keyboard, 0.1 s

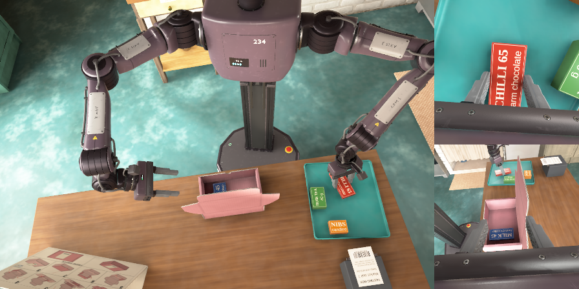R -248 906 360, 84 53 9, 10 0 -99, 59. L 335 1185 443, 7 97 -25, -96 0 -30, 52. Base. Camera 1207, -11 88 47, 99 12 0

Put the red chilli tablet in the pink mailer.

L> r6 x4
